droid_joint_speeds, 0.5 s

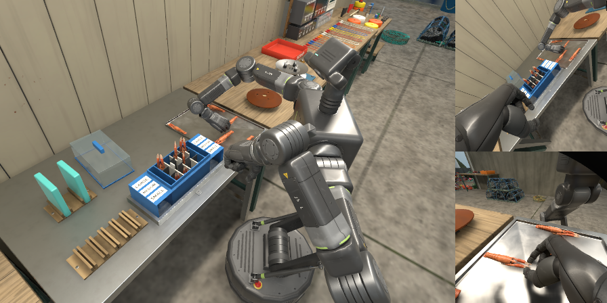R joints 90 42 -120 77 115 -106 -110, 353 -364 873, -26 -52 -81, -89 45 0, 2, tips 15 34 124, 16 59 125, 6 44 71, -10 40 63, -21 39 58. L joints -3 96 55 120 129 -91 -3, 262 302 1236, 0 0 -100, -65 76 0, 9, tips 15 -30 124, 16 -65 126, 6 -43 74, -10 -40 66, -21 -40 59. Torso joints 311. Base. Camera 300 783 1753, 2 -73 -68, -99 -9 7

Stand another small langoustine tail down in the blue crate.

[0.25, 0.49, 0.14, 0.35, 0.10, 0.11, -0.35, 1.00, 0.000, 0.000, 0.000, 0.000, 0.000, 0.000, 0.000, 0.000, -0.004, 0.000, 0.002, -0.005, 0.000, 0.002, -0.002, 0.00, 0.00, 0.00, 0.00, 0.00, 0.00, 0.00, 0.90, 0.000, 0.000, 0.000, 0.000, 0.000, 0.000, 0.000, 0.000, 0.000, 0.000, 0.000, 0.000, 0.000, 0.000, 0.000, 0.001, 0.000, 0.000, 0.000]
